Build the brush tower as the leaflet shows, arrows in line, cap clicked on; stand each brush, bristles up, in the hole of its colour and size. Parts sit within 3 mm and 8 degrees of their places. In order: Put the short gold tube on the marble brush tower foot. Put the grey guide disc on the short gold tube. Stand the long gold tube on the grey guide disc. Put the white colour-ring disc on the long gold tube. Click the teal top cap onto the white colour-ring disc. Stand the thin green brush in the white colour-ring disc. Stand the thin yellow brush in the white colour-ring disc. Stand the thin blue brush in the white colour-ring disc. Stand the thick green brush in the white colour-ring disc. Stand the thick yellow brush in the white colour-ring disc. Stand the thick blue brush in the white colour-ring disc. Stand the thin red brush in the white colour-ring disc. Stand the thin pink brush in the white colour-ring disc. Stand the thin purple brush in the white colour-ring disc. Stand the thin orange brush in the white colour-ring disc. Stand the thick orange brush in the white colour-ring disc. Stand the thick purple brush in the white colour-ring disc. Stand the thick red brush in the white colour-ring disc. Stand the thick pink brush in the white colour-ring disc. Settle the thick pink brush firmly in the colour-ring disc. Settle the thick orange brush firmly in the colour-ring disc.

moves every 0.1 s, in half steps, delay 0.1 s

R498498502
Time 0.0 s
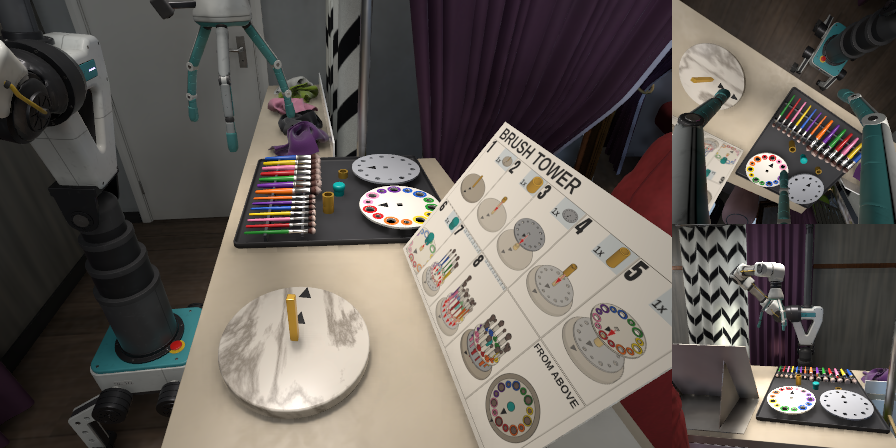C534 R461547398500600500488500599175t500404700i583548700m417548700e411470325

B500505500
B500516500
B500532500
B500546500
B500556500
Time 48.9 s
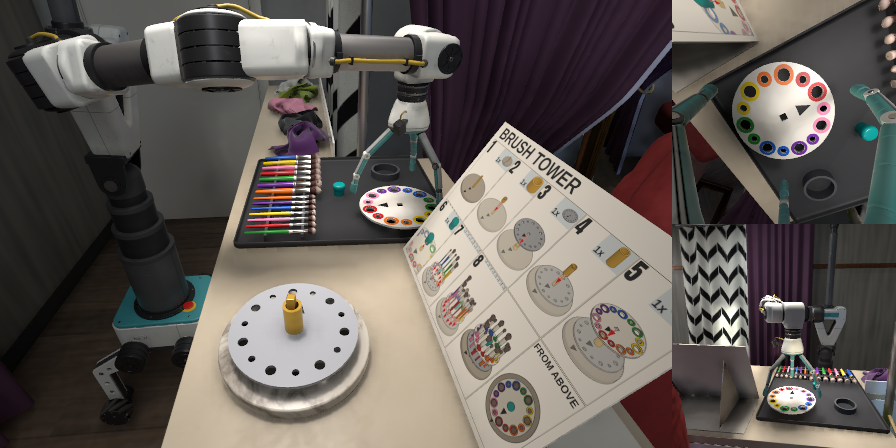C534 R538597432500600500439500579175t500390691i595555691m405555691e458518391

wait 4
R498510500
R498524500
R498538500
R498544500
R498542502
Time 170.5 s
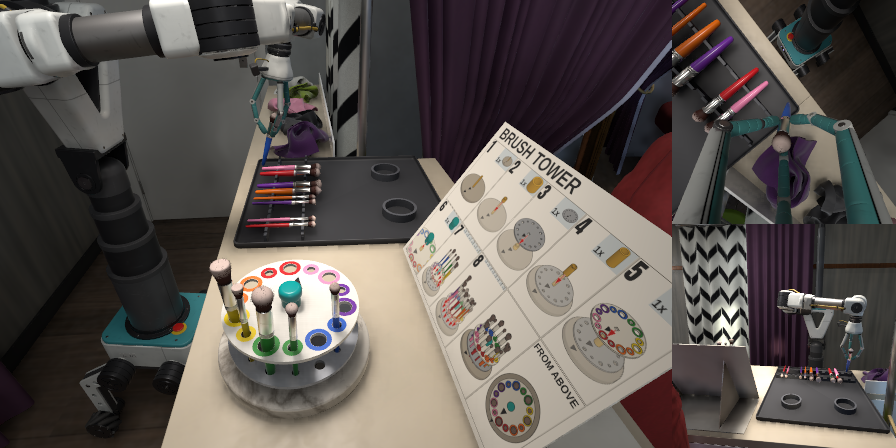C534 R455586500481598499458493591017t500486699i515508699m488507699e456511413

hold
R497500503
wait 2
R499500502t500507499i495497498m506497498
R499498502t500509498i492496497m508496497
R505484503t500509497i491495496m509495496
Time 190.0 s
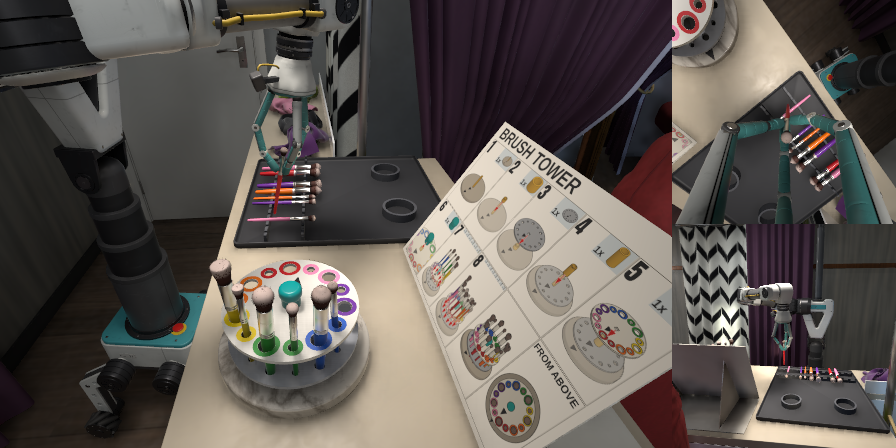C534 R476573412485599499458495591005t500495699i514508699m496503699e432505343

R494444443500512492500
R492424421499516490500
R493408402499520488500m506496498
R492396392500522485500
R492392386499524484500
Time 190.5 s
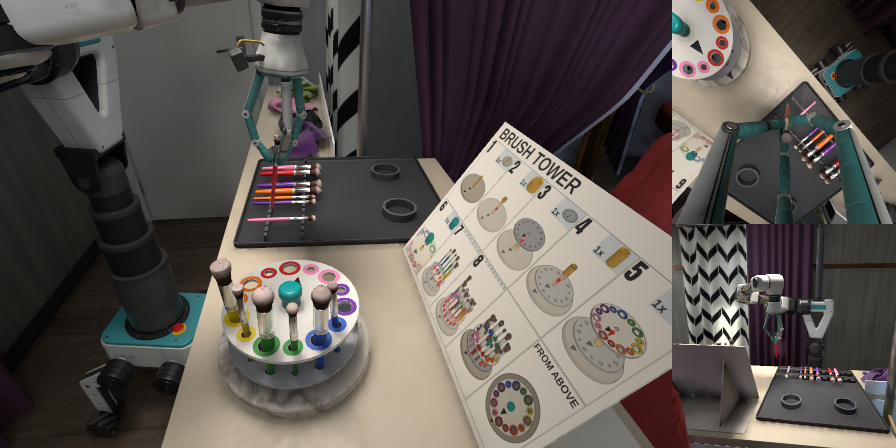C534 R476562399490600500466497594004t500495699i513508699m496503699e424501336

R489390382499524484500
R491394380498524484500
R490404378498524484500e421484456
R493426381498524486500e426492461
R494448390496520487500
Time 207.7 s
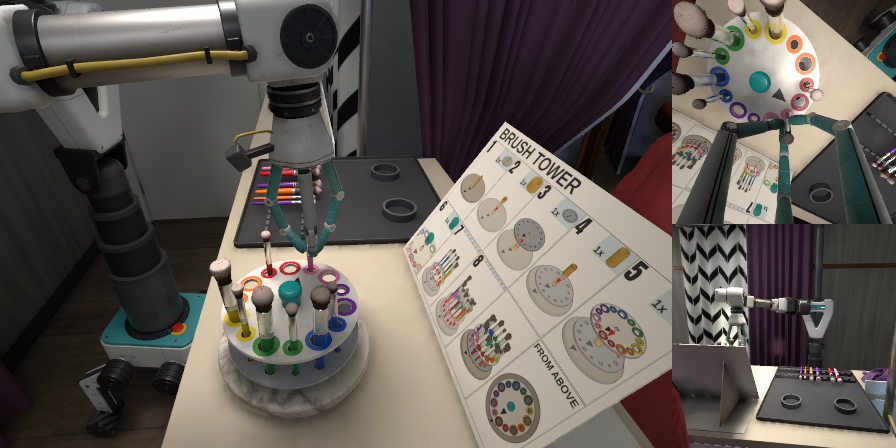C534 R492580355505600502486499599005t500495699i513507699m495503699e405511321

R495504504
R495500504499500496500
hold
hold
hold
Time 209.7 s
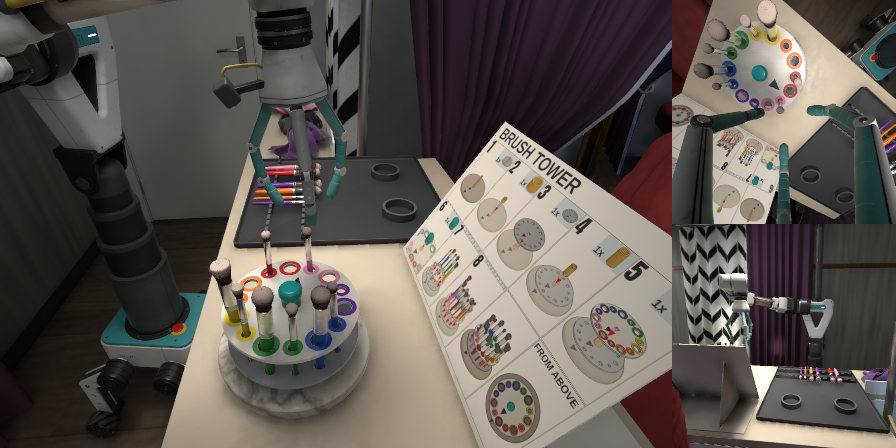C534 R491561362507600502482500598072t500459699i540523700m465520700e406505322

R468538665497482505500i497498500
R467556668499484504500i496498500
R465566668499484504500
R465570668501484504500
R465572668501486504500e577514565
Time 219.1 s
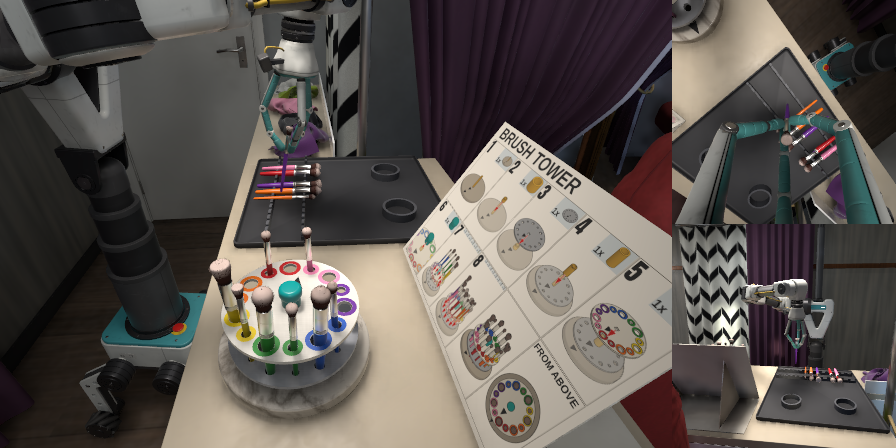C534 R478567424487599500458495591004t500495698i513507698m496503699e436500350

R543416353501500489500m505496498
R545416350501500489500t500503499i497498499m504497498
R545414350501500489500t500502500i498499500m503498499
R543416351499500490500t500502499
R545416350499502488500
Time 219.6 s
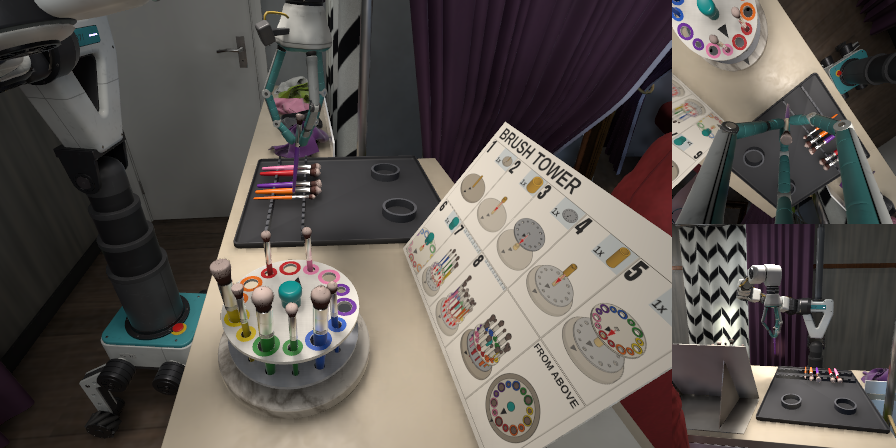C534 R487553399493600502458496591005t500494699i514508699m496503699e426497340

R546422348501502487500t500503499i496498499m504497499
R547434343501500487500
R546448339501500489500
R546466346499500490500t500504499m504497498e475492484
R541480359499500490500m505496498
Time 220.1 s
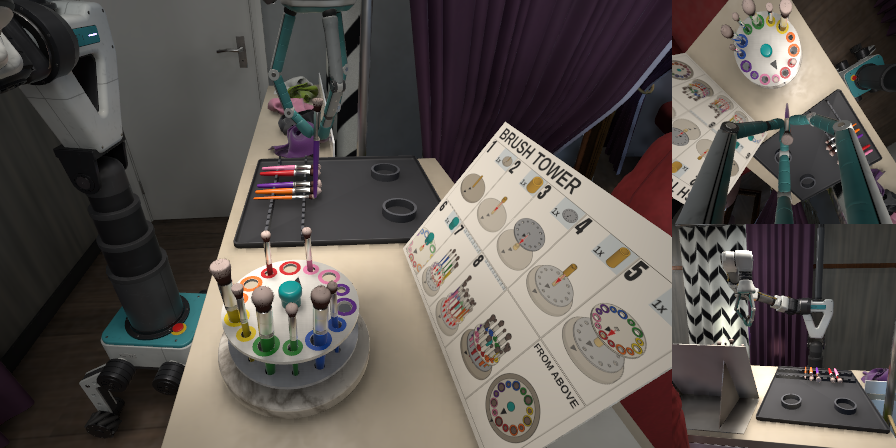C534 R497540369501600503458498591005t500494699i514508699m496503699e419495333

R532490387t500505498i495497498m506496497
R522494417
R513496451499502496500t500504499
Ri497498499m504497498
hold
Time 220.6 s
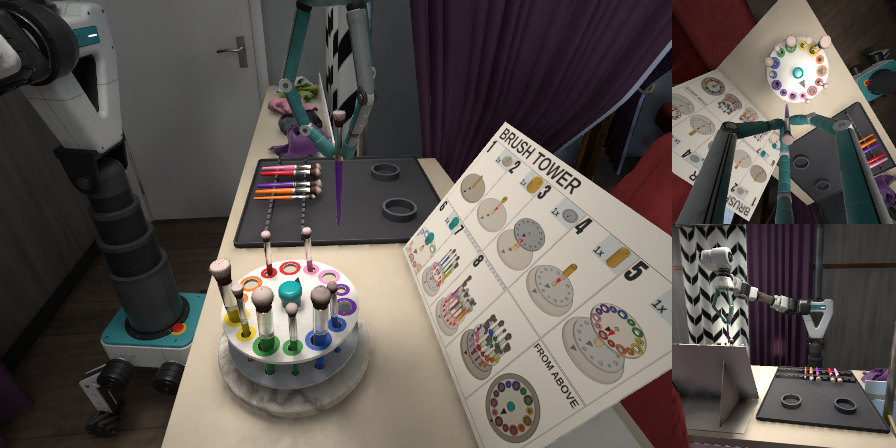C534 R504537347505600504458499591004t500495699i513508699m496503699e417494332

hold
hold
hold
R498522501
R498550499498500501500
R498588499
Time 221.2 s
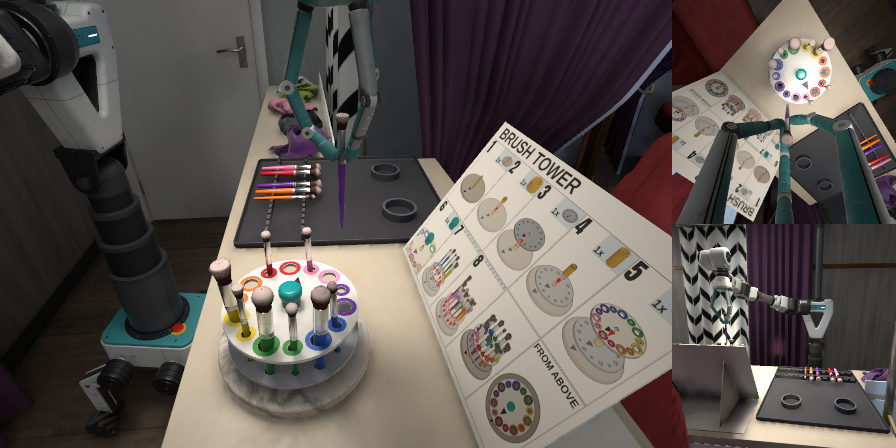C534 R504538346506600503459499591005t500495699i514508699m496504699e416494332

R499612498
R498620501
R498614501
R496602501
R497590503
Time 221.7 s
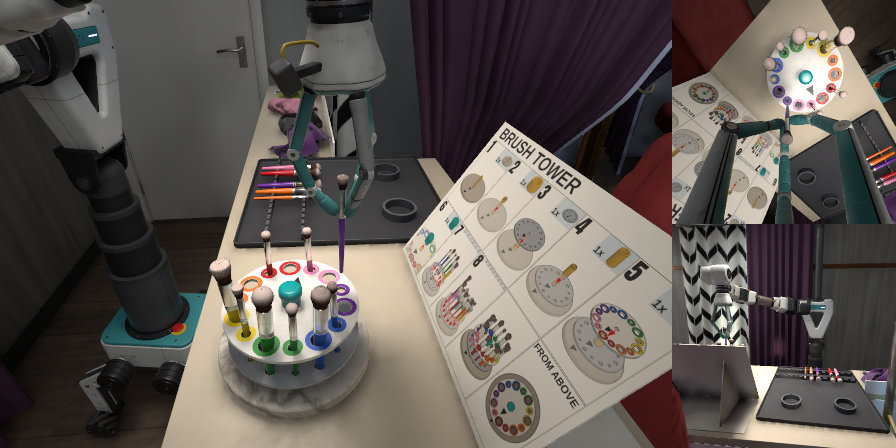C534 R505558345505600502459500591005t500495699i514508699m496504699e414503328

R497580503
R497574503
R497564503
R497558503
R499548502
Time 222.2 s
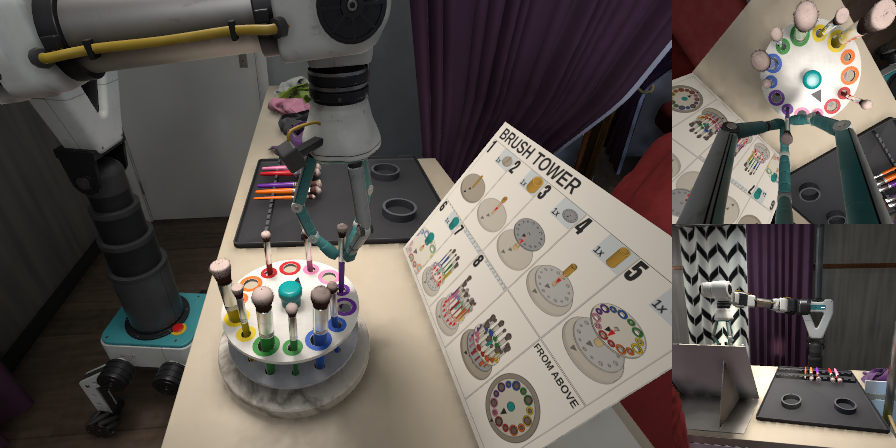C534 R504574345505600502459500591005t500495699i514508699m496504699e413510326

R499542502
R500528500e504508501
R498516499502498499500
hold
R498500501502500499500
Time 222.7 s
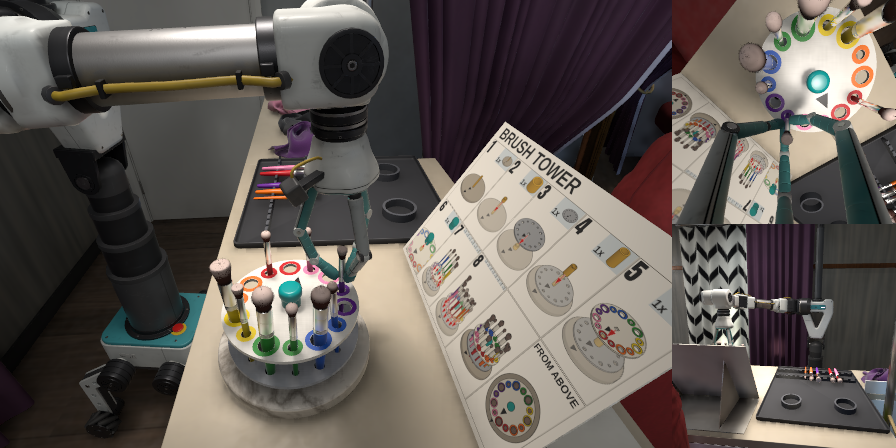C534 R505582345505600503459500591005t500495699i514508699m496504699e413512325

hold
hold
hold
R499500502t500502499m503497499
Rt500501500i499500500m501499500
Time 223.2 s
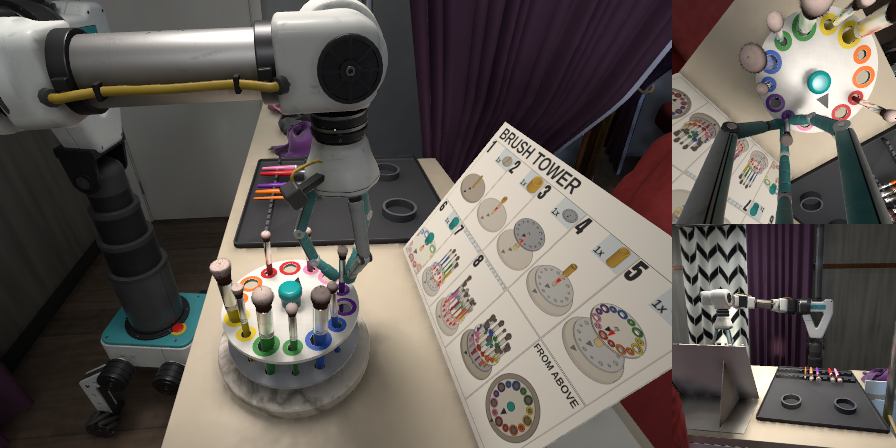C534 R505582344505600504459499591005t500495699i514508699m496504699e413512325

Rt500499500i501500500m499500500
R499496502t500499500i501501500m499501500
R497494503t500498500i502501500m498501500
R497490503t500497500i502501500m498502500
R497472503t500492500i505503500m493504500
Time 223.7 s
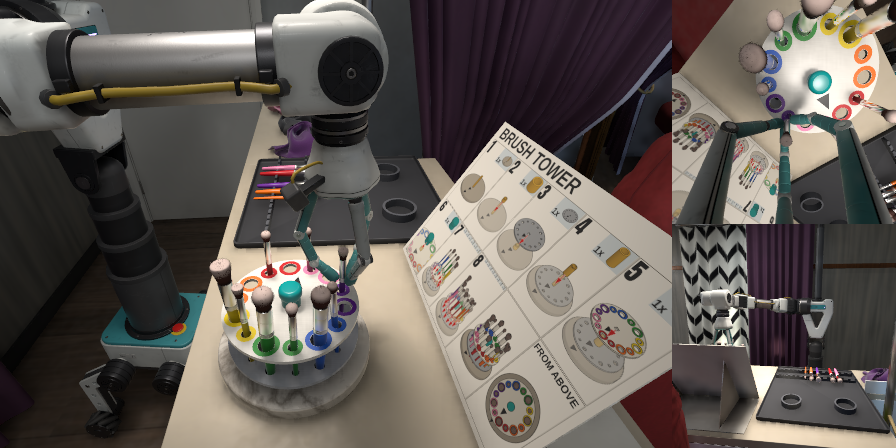C534 R505583344505600504459499591008t500493699i515509699m494504699e413512325

R499448502t500487500i510506500m488506500
R499410502t500483500i513508500m485508500
R496384507t500483500i515509500m484508500
R487382535t500483500i515509500m484509500
R478400569499500502500t500487500i512507500m487507500
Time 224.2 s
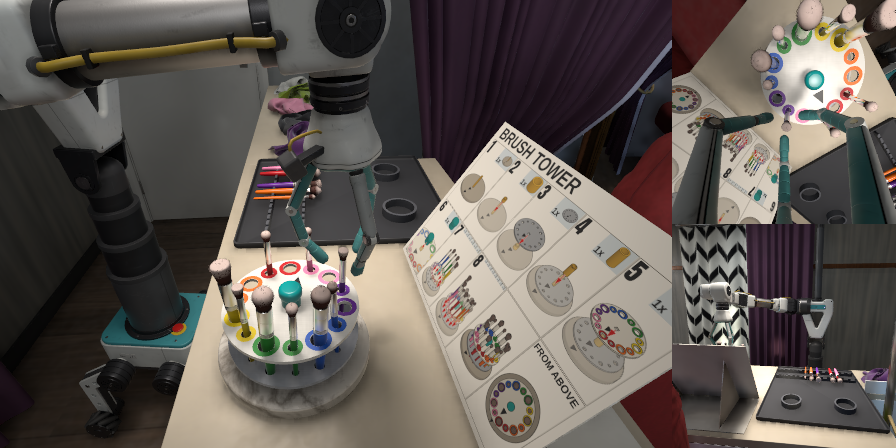C534 R505572344505600504459499591047t500472699i530518699m477514699e413509326

R467434609t500492500i506503500
R459464641i501500500e515476515
R454494659497498505500i498498500e517486516
R451512664i496498500
R449532664i496498500
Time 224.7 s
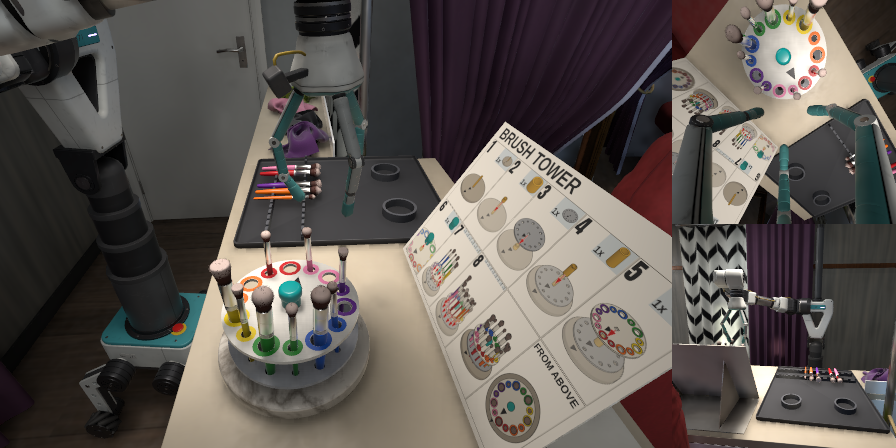C534 R499559364505600503458500591073t500459699i540523699m464521699e415503328

R450546662
R450556660501500502500
R451560657499500502500
R451562657
R451562657e559514554
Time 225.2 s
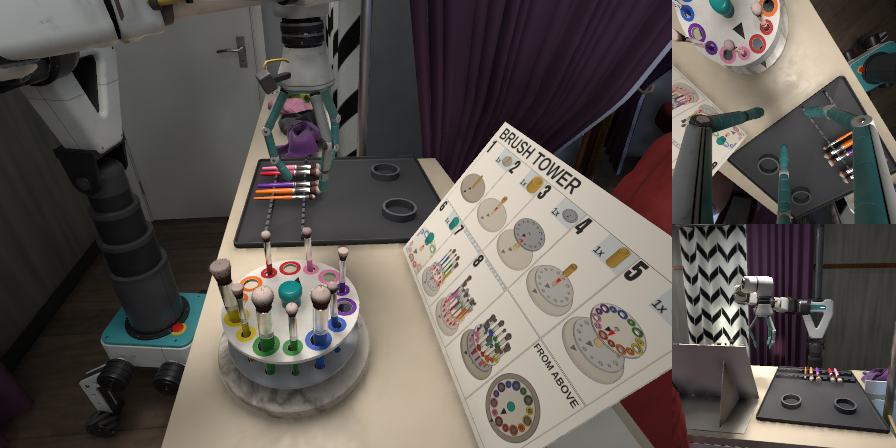C534 R490568394503600501458500591070t500459699i537521699m464521699e423504334

R451562657501500502500e564512563
R451564657e566514573
R453566657501500504500e569518582
R455568650
R461574626499498502500
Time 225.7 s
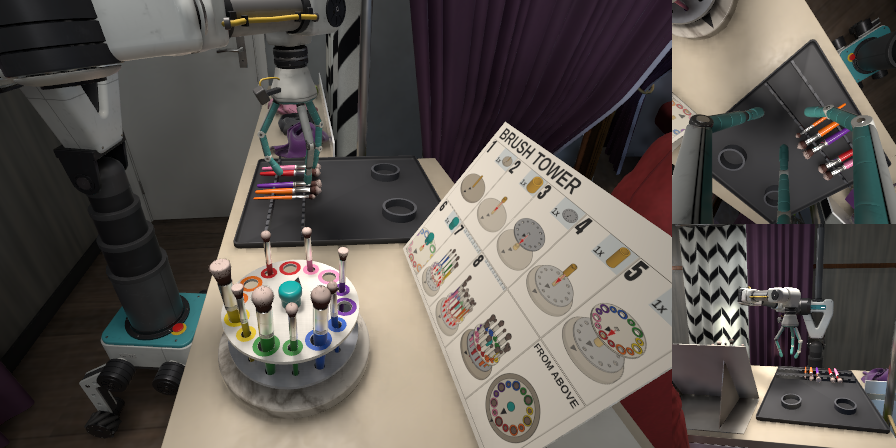C534 R481581424502600500458500591070t500459699i537521699m464521699e436506348

R469578594
R479574558
R488562530
R493542512
hold
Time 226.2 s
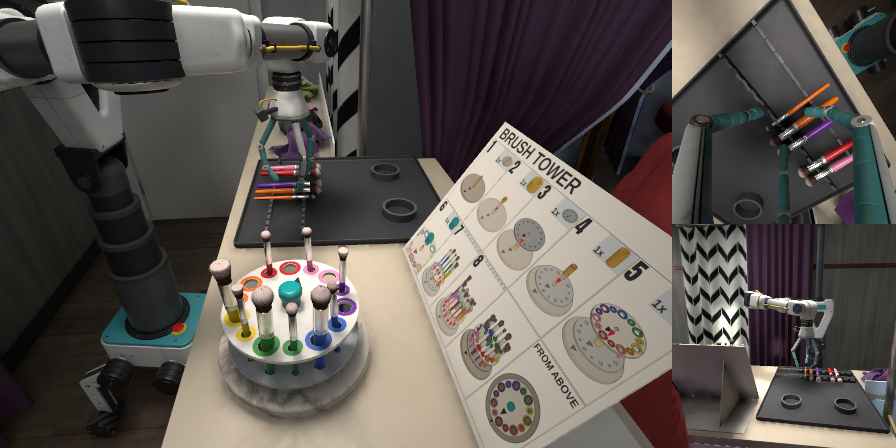C534 R476595441500600499457501590070t500459699i537521699m464521699e444511360

hold
hold
hold
hold
Rt500512501i520512500m512493501
hold
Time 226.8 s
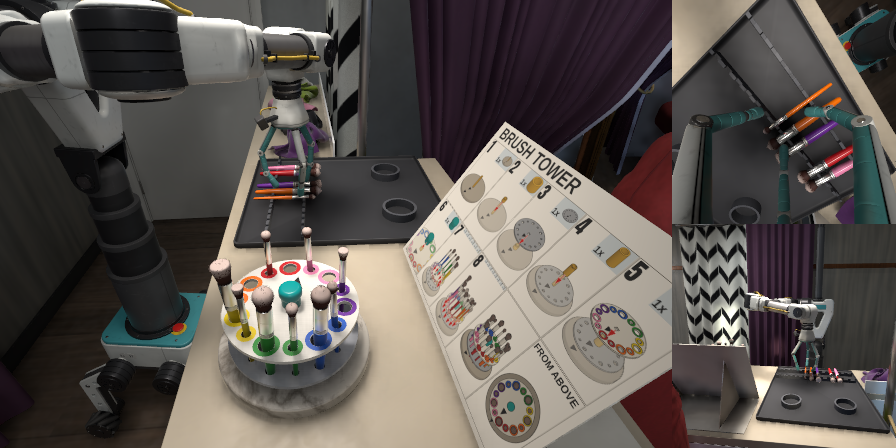C534 R476598442500600500457500590070t500459699i537521699m464521699e445513360

Rt500512501i520511499m512493501
Rt500513500i513507500m513492500
Rt500514499i510505500m510494499
Rt500511499i507504500
hold
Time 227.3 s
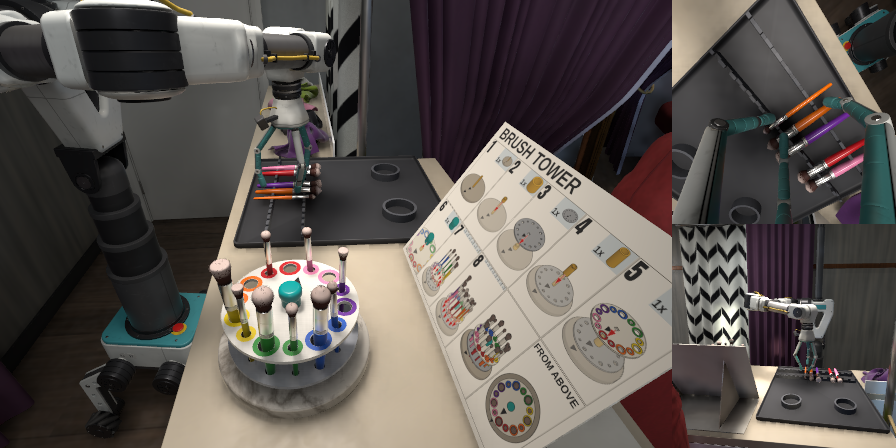C534 R476598442500600500457500590061t500481700i565537700m484509700e445513360

hold
hold
R499512502
R499526502
R499536502
R499536502
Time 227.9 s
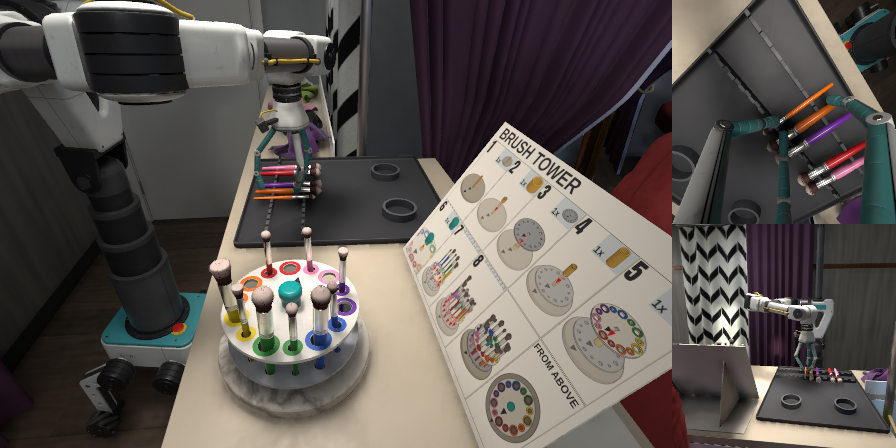C534 R476600442500600500457500590059t500487700i568539699m486508700e445514360

R497534503
R497530503
R497520503
hold
hold
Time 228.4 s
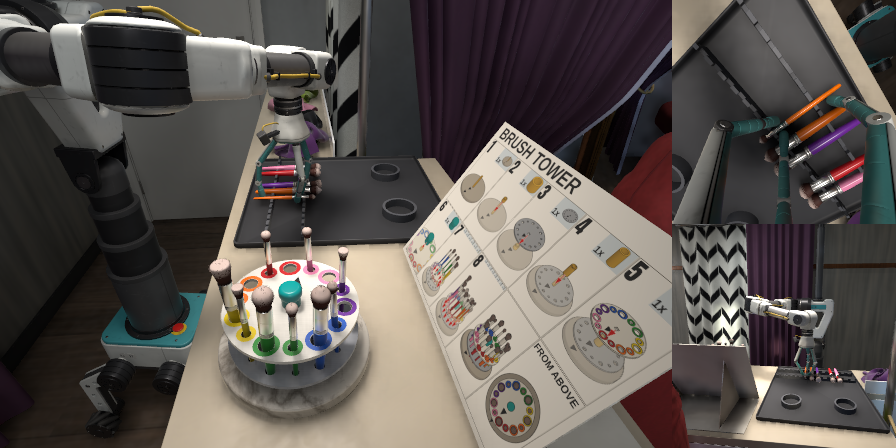C534 R476606442500600500457500590058t500487700i568539699m487507699e445517361

Rm499501501
R499500502m498502501
Rm498504502
Rm497505502
Rm496506502
hold
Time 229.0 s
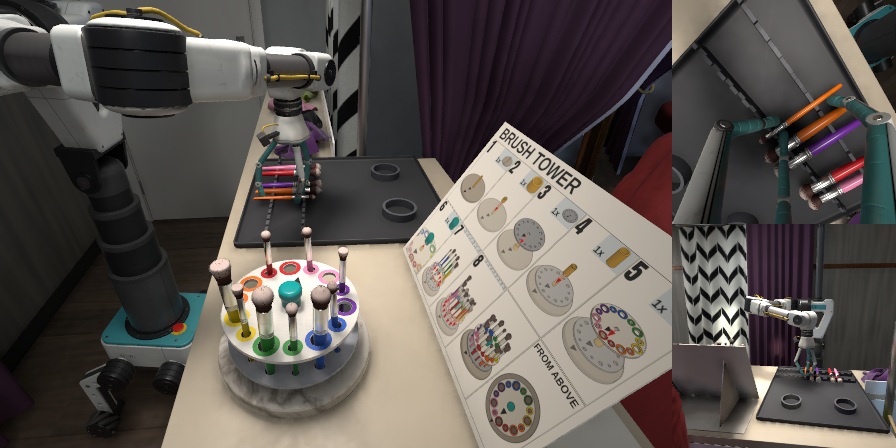C534 R476606442500600500457500591058t500487700i568539699m487507700e445517361

Rt500505500m504500501
Rm509497500
Rm511496500
Rt500504499m508495499
Rt500505499m504494498
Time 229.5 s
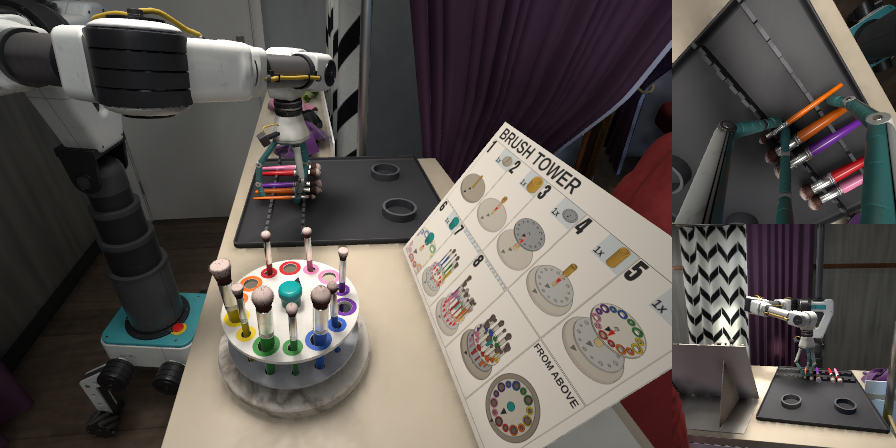C534 R476607442500600500457500590050t500490700i568539699m496505701e445518361

Rt500502500m497499499
Rt500499500m495501499
Rm496501500
hold
hold
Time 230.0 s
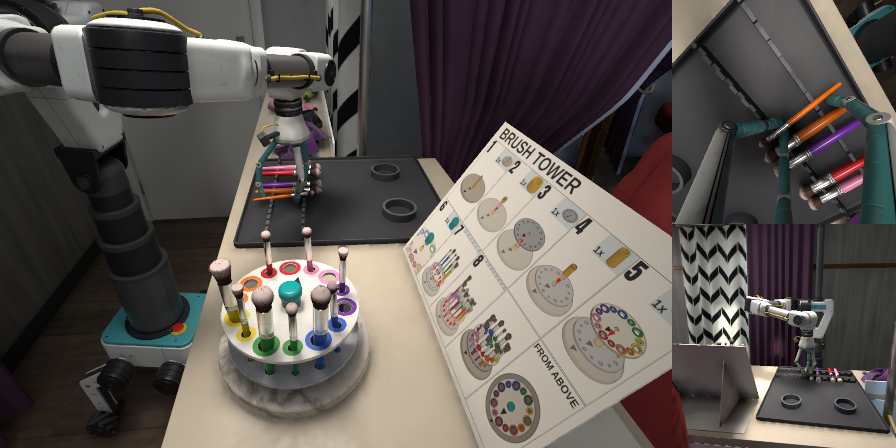C534 R476607442500600500457500590050t500492699i568539699m494504699e445518361

R496478501500500506500i496498500m499500500
R492460502499500511500i491495500
R484440501500500515500i489494500
R473434499499500513500i489494500
R462430498499500513500i489494500e493470491
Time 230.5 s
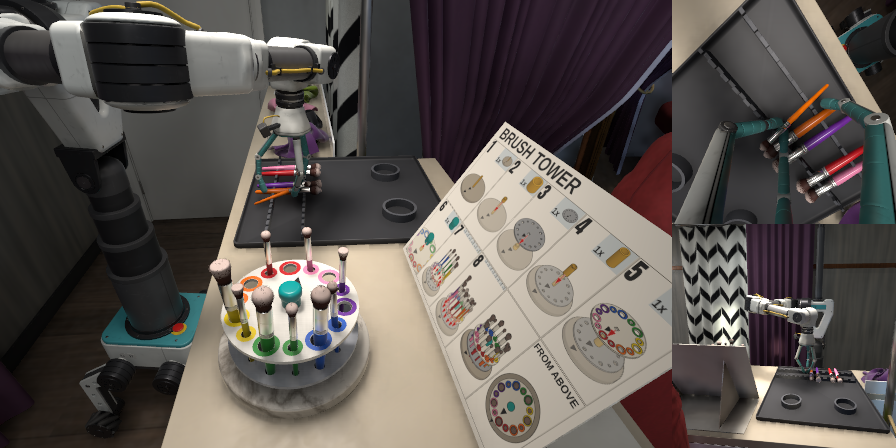C534 R474601442495600500457498590043t500491699i558533699m493504699e445516361

R452432499499500513500i489494500e490466486
R442440500499500513500i489494500e490472486
R437446499499500511500i489494500
R439458499499500511500i490494500
R446468499498500509500i490494500
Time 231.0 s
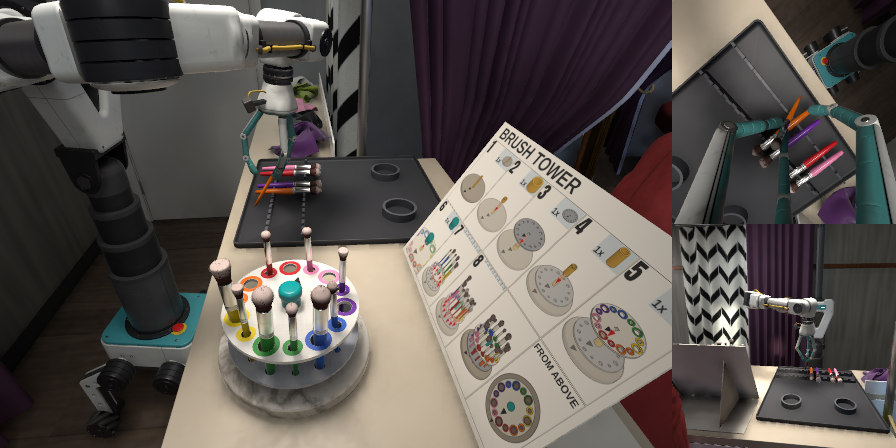C534 R464589441488599499458495590030t500491699i540523699m492504699e444510359

R463482500i490494500
Ri490494500
Ri490494500
Ri490494500
Ri490494500
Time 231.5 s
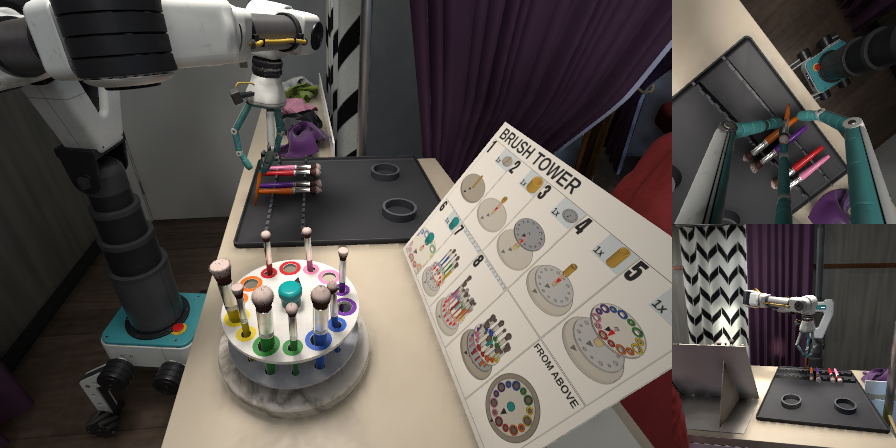C534 R459587441485599499458494591017t500491699i524514699m492504699e443509358

Ri490494500
Ri490494500
Rt500503499i498499499m504498499
Rt500509497i492496496m511494495
Rt500516494i486492493m519489491
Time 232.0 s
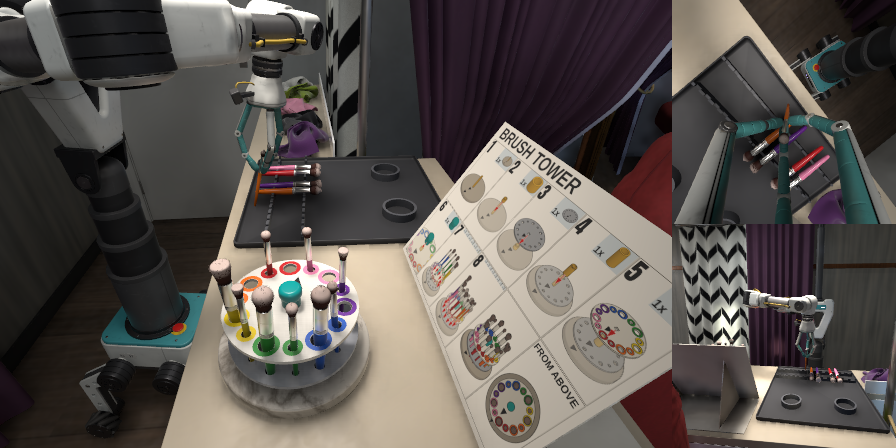C534 R459587441485599499458494591006t500493699i513507699m494503699e443509358

Rt500511496i486492494m514492494
R499494502m513493495
R503482503
R511464503
R526446505t500508497i488492495
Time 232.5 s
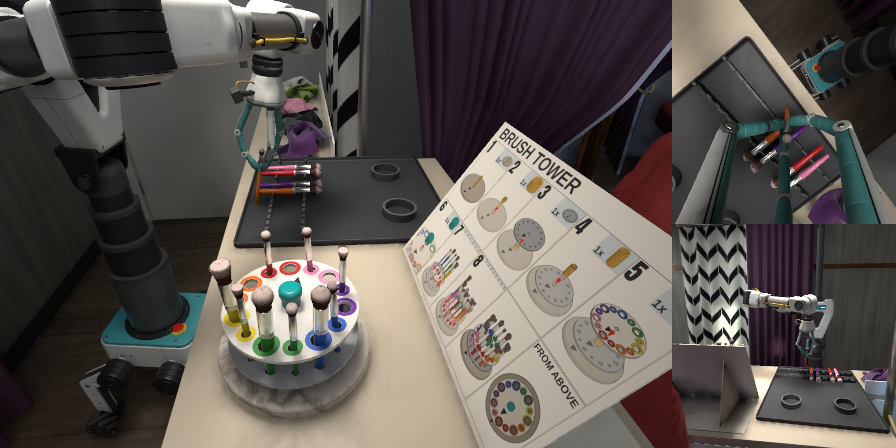C534 R459586441485599499458494591003t500495698i512507698m496503698e443509358

R543436504
R560440506
R568452506t500509497i489494496m512493495
R564466505
R551478504i490495497
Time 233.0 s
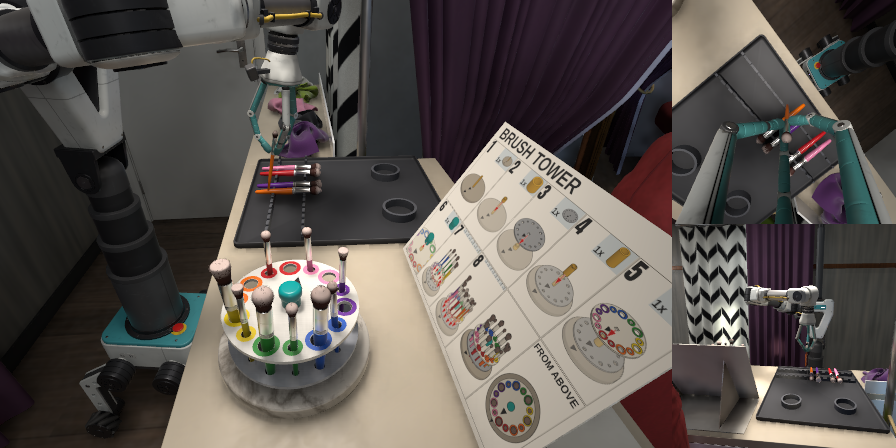C534 R469575442484599499458494591003t500495698i512507698m496503698e444504361

R530488504
Rt500508497i491495497m511493495
Ri492495497m510493496
Rt500507498m509494496
Rt500506498i493495497
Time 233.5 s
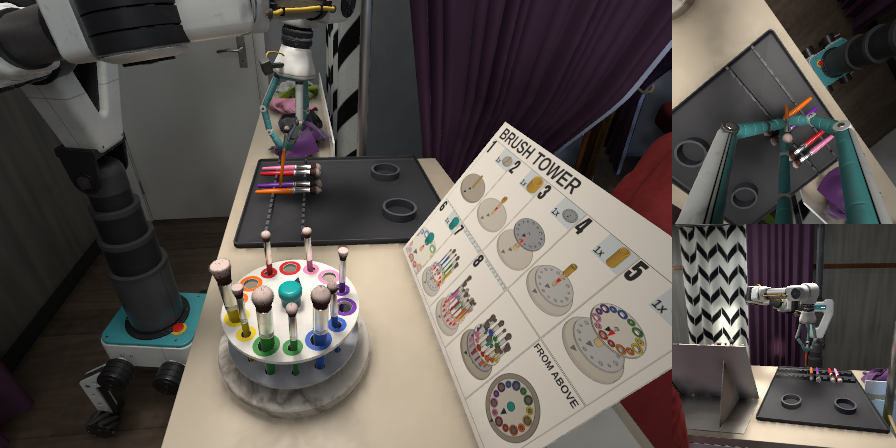C534 R474574442484599499458494590004t500495698i513508699m496503699e445504363

Ri493496497
R498496499t500505498i494497498m508495497
R495486481499496498500i495497498m507496497
R491474455501492498500t500504498m506496497
R487456416503486495500t500504499i496498499m506496498
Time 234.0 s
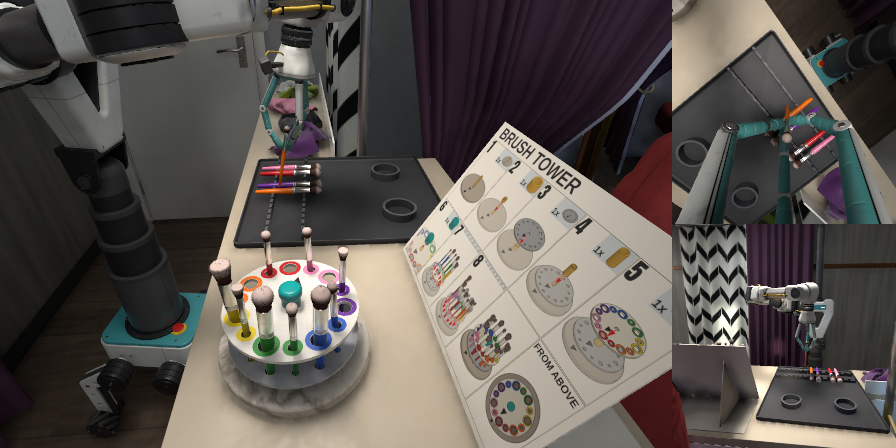C534 R474573441485599499457495590004t500495699i513508699m496503699e445503363

R482442385502480493500
R478430358502474493500m505496498
R475422347502472491500
R474420341502470491500i496498499e396482390
R474418337502470491500t500504499
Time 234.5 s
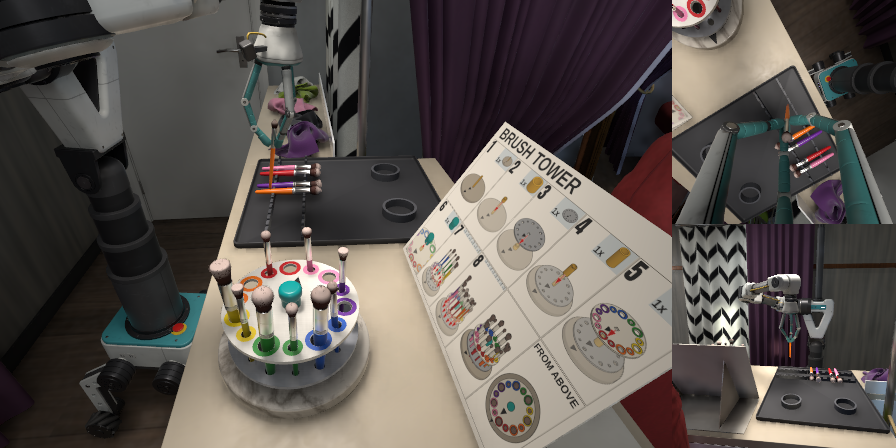C534 R471562417490599499444495583005t500495699i513508699m496503699e433501345

R474418337502468491500t500504498i496497498
R474418337502468491500
R474420337500470492500
R474424337500470492500i496498499
R475432332500470492500t500504499
